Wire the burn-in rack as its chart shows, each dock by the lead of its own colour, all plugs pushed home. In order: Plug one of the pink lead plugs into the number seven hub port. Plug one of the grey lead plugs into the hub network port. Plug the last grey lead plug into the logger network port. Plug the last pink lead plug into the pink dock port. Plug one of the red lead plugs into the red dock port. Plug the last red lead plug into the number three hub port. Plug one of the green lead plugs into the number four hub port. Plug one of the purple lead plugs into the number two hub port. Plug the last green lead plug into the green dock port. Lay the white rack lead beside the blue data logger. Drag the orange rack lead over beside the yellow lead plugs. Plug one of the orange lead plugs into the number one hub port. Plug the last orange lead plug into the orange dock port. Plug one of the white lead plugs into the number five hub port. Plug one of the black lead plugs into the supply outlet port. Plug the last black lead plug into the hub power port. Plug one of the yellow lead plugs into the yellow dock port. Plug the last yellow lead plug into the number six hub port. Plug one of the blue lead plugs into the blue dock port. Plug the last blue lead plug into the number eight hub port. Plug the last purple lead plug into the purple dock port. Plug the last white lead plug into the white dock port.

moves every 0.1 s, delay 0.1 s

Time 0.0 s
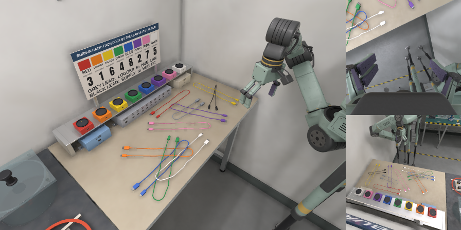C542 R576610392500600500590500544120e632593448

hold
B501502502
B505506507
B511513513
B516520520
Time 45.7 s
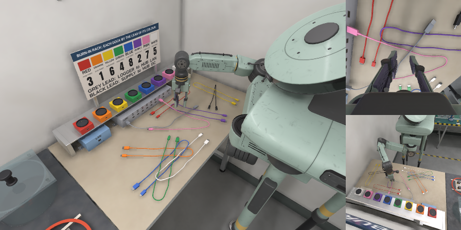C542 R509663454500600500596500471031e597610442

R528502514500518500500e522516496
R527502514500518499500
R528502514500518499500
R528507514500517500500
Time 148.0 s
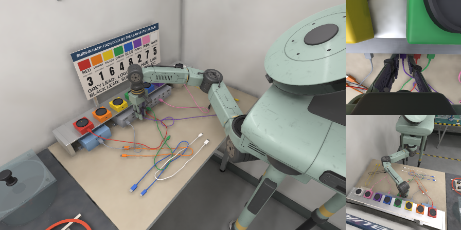C542 R455672443500600500565500576022e544628451

R500489499
R502477497500501500500
R509472490500506500500e505483498
R516476484500511500500
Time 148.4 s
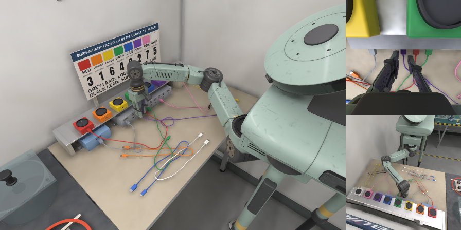C542 R456666442500600500566500575022e543626451

R521485480500515500500
R523494478500518500500e518491501
R523499478500518499500
R522500478499519499500
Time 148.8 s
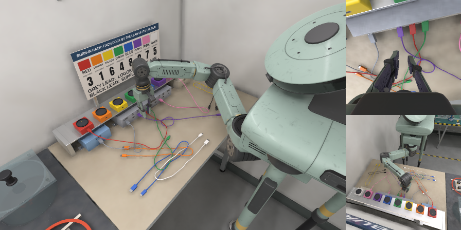C542 R463661434499600501579500561022e550620451

R520499479499519500500
R519500481499519500500e516490499
R518500483499518499500
R515501484499518499500
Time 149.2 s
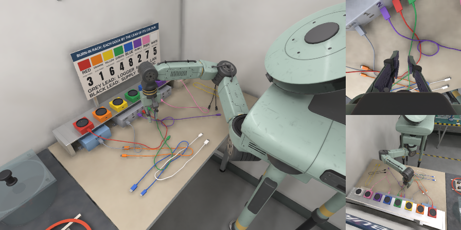C542 R473661424500600500594500534022e557617451

R514501485500518500500
R514502485500519500500
R514502487499519500500
R513503488499518500500
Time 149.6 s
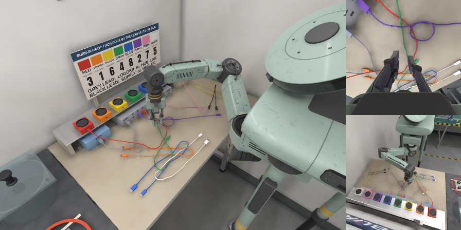C542 R479661418500600500600500507022e562613450

R513504488500518500500
R513504487500518499500e508498498
R513504488499518499500e506505501
R513505488499518500500
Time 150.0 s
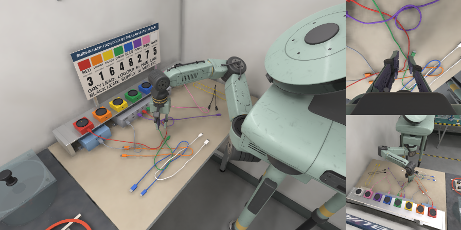C542 R484663412500600500598500481022e566611449

R514508487500519500500
R514513487500517500500
R510517491500511500500
R505517496
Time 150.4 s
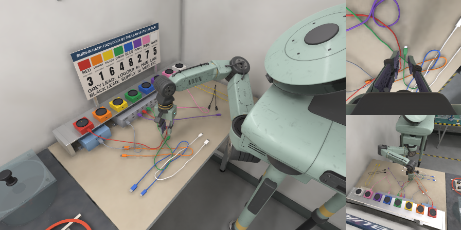C542 R490667407500600500590500456022e570611448

R501511499
R500504500
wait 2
R500500500
hold
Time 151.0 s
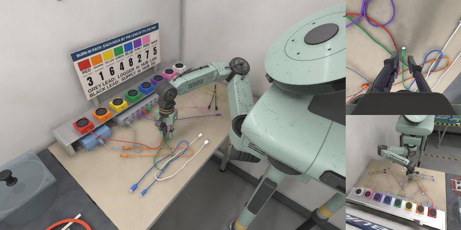C542 R490671407500600500590500455022e570612449

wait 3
R502500503500501500500
R504501506
R507502509500501500500
R508503511500502500500
R509504512
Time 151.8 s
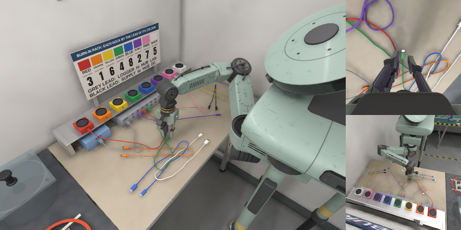C542 R492671408500600500589500455022e573613449

R509504512500502500500
R509504511
R508504511500501500500
R507505510500502500500
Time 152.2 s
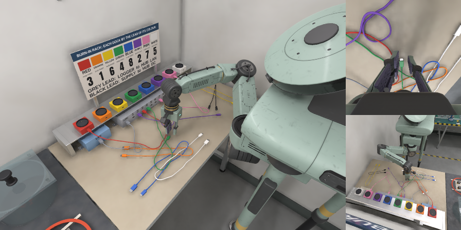C542 R496673414500600500588500452022e579616449

R506507508
R501508503
R496508499
R492505494
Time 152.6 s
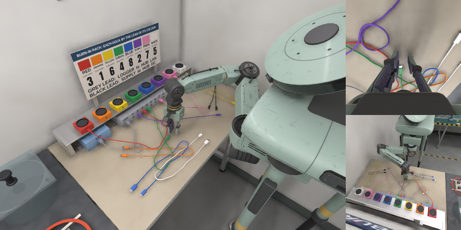C542 R498676417500600500587500451022e583618449

R491502491
R492500488
R492499486
R493499486
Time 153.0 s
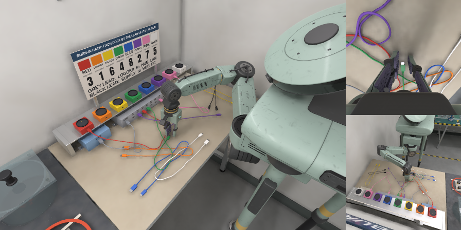C542 R495677413500600500587500451022e577617450

R493499487
R493500487
R493500488
R495500491
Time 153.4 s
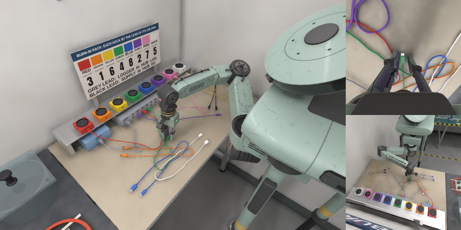C542 R492677408500600500587500451022e572616450

R496500494
R498500496
hold
R500500500
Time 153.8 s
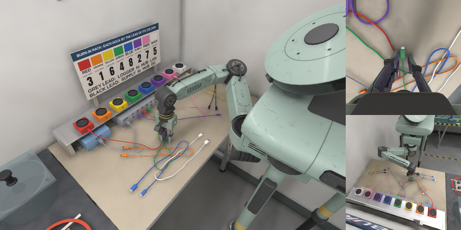C542 R490677405500600500587500451022e568615450

hold
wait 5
R500500500500500500484
hold
hold
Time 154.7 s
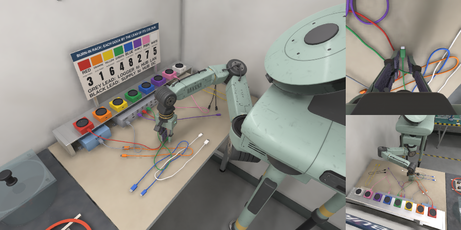C542 R490677405500600500587500451018e568615450

hold
hold
hold
hold
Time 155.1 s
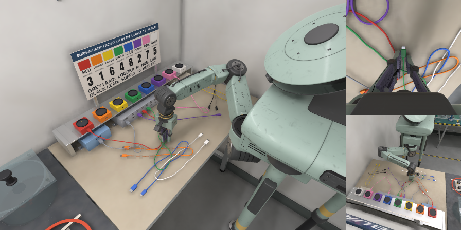C542 R490677405500600500587500451012e568615450

hold
hold
hold
R503494505
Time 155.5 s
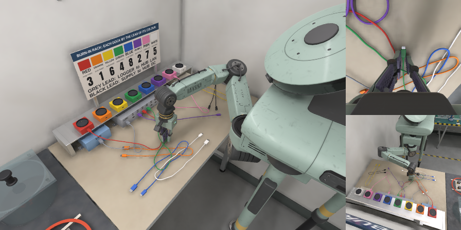C542 R490677405500600500587500451011e568615450

R506488512500499500500e513496498
R511485521500497500500
R515484528500494499500
R515483533500491499500
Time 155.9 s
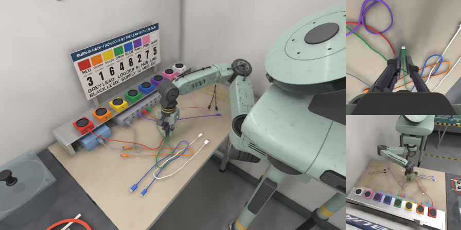C542 R492673409499600500588501452011e574614450

R512482533500488500500
R505483529500485500500
R499485525501483499500
R493487520501482499500
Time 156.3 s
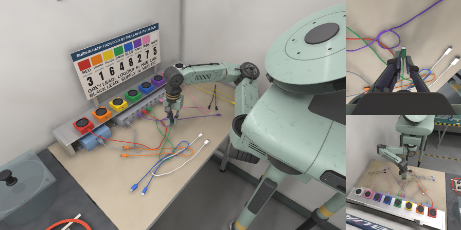C542 R497665424499600499596500471011e583619450

R491488516501482500500e491501502
R489489514500481500500
R487489514500481500500
R486490513500482500500e488493499
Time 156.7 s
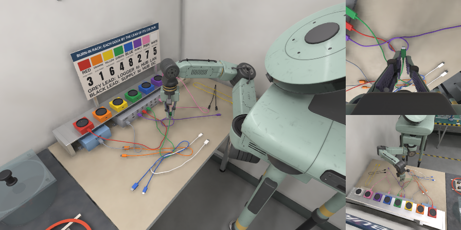C542 R493660431500600499600500498011e580620451

R485489513501482500500e490484496
R485490512501482500500
R484492513500481501500e485499501
R481495513500481501500
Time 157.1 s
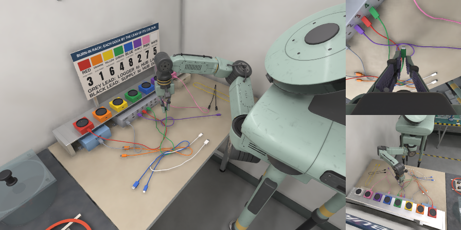C542 R487655436501600500597499525011e574617450

R478495513500481500500
R474497512501482500500
R471499511501482500500
R469500511501482501500e471501499
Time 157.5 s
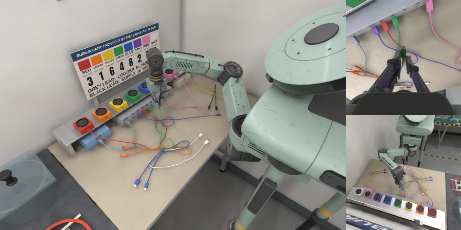C542 R477654442501600499587500550011e565618451

R468499510501482501500e472493495
R465499512501482501500e471487492
R465499514500484501500
R472499515500490501500
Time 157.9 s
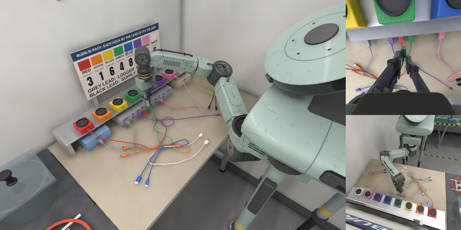C542 R463653447501600500570500571011e552616450

R482501513
R491501509
R495500505
R497500503
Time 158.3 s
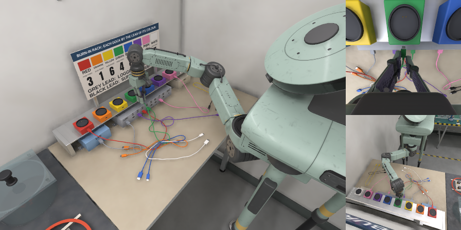C542 R456653452500600500566500575011e543617448

R498500502
hold
R499500500
hold
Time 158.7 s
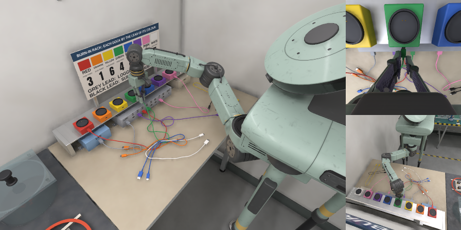C542 R456653452500600500566500575011e543617448

hold
hold
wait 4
R501500501
R502500501
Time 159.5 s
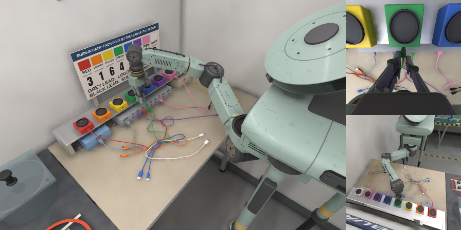C542 R456653452500600500566500575011e542617448

hold
hold
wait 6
R500500501
R499500502e499496499
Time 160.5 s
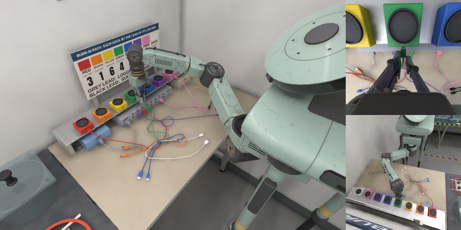C542 R456653453500600500566500575011e543617448

R498501502
R498501502
R499501502
hold
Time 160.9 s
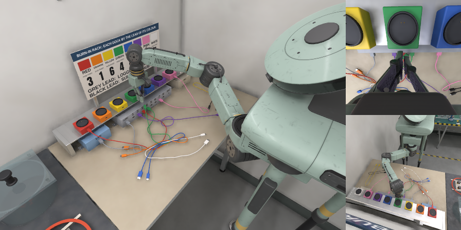C542 R455654454500600500566500575002e543616448

hold
hold
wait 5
R503501498500504500516
R507502495500508500500
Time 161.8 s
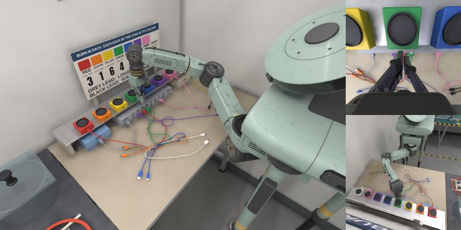C542 R456654454500600500567500574002e543617448

R511502492500512500500
R513503491500515500500
R511504492500517500500
R509506493500518499500e510497501
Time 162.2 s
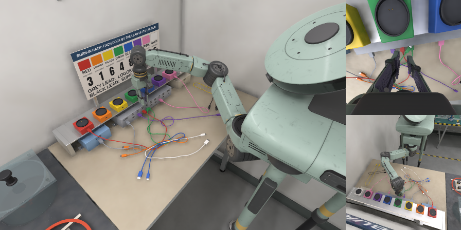C542 R459655451500600500577500563018e547616449

R506508494499517499500
R505510496499517500500
R503512499500517500500
R502513500500517500500e505500500
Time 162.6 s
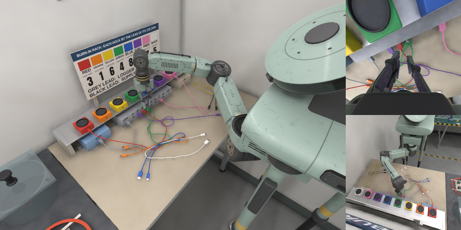C542 R463658448500600500592500539018e551616450

R502514500500517500500
R502515500500516500500
R501514500500510500500
R500512500
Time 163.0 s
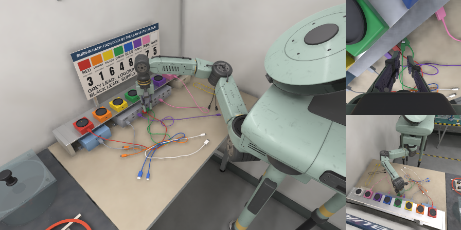C542 R463665448500600500599500516018e552617450

R500506500
hold
hold
hold
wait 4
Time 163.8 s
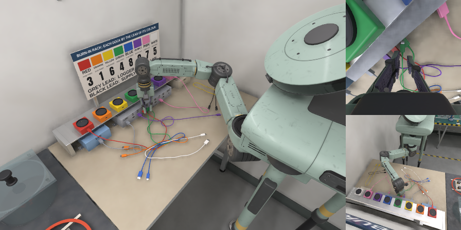C542 R463667448500600500599500515018e553618451

hold
R499501500500501500500
R499502501
R499503501500501500500
R500504501
R500505501500501500500
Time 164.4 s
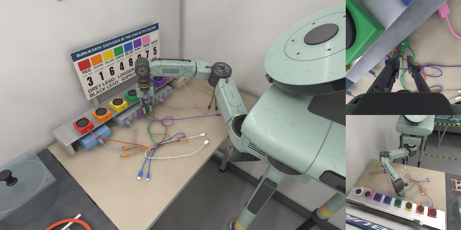C542 R463667449500600500599500514018e552619451

R500506502
R500505504
R499503505
R499501504
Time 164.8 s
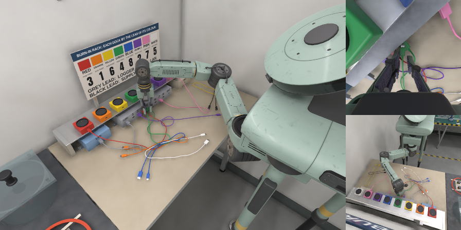C542 R463670450500600500599500513018e553620451

R499501503
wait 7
R500501502
R500502502
hold
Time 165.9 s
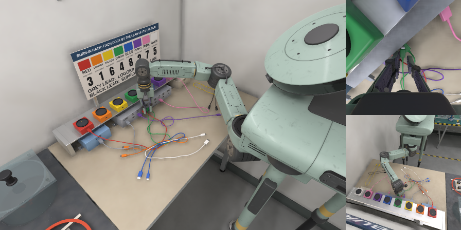C542 R463670451500600500599500513018e552620451

hold
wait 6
R499501502500500500497
hold
hold
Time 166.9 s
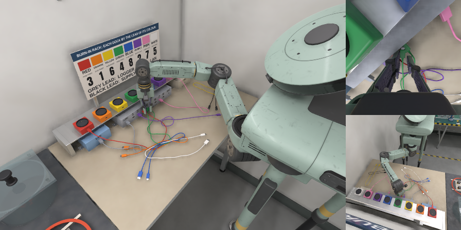C542 R463670451500600500599500513015e552621451

hold
hold
hold
hold
hold
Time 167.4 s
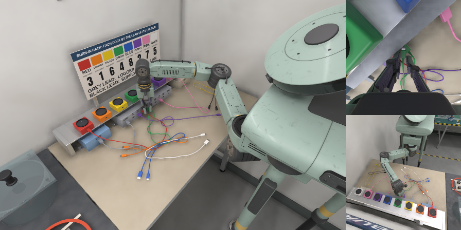C542 R463670451500600500599500513015e552621451

hold
hold
hold
hold
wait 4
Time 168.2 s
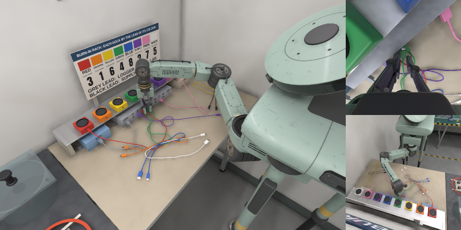C542 R463670451500600500599500513015e552621451

hold
hold
hold
hold
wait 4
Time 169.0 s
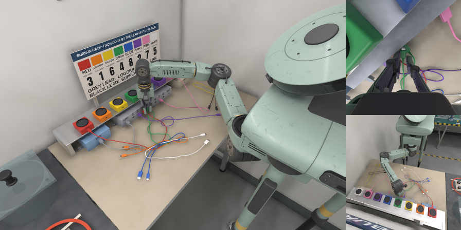C542 R463670451500600500599500513015e552621451

hold
hold
hold
hold
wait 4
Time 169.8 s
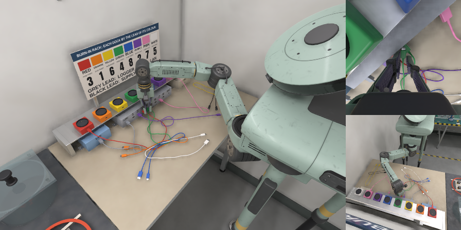C542 R463670451500600500599500513015e552621451

R500501500
hold
hold
R499500500
hold
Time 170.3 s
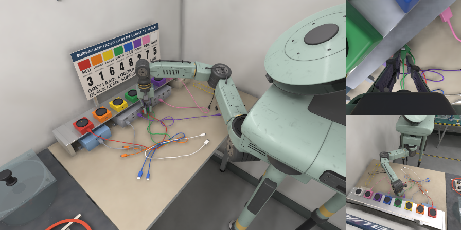C542 R463671451500600500599500513015e552621451

hold
R500500500500500500492
hold
hold
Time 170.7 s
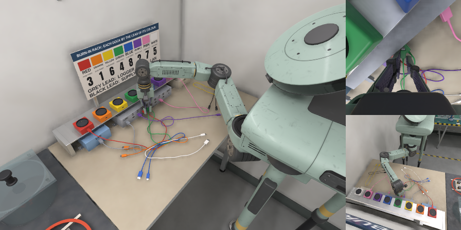C542 R463671451500600500599500513013e552621451

hold
hold
hold
hold
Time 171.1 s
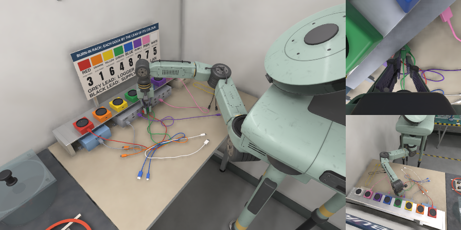C542 R463671451500600500599500513012e552621451

hold
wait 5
R501496498
R501491497500498500500e501493498
R502487497500492500500
